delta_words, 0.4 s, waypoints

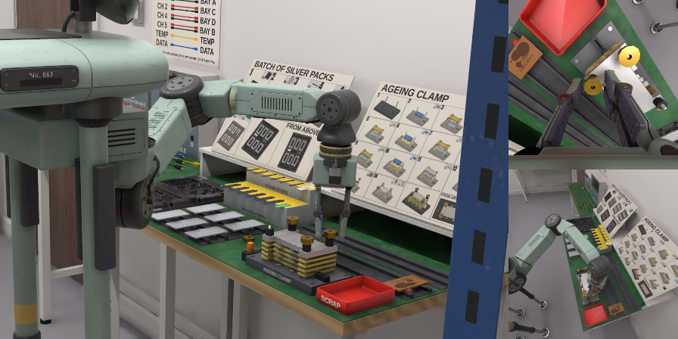R 174 510 1637, 0 100 0, -100 0 8, 33. Base. Camera 1424, 1 23 97, 100 -4 0

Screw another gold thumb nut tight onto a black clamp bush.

R right 0 ccw 57 B500501500
